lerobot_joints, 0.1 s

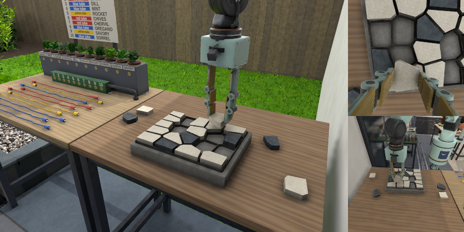R joints 42 49 91 1 40 -30, 675 -570 128, 1 0 -100, 21 98 1, 54. Torso joints 222. Camera -16 -826 472, 76 48 -44, 53 -85 -2
{"j1.pos": 41.7, "j2.pos": 48.8, "j3.pos": 90.7, "j4.pos": 1.0, "j5.pos": 40.1, "j6.pos": -30.2, "grip.pos": 30, "t1.pos": 221.7}

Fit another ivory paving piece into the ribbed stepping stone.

{"j1.pos": 42.9, "j2.pos": 48.4, "j3.pos": 93.0, "j4.pos": 0.5, "j5.pos": 38.7, "j6.pos": -48.0, "grip.pos": 25, "t1.pos": 221.8}
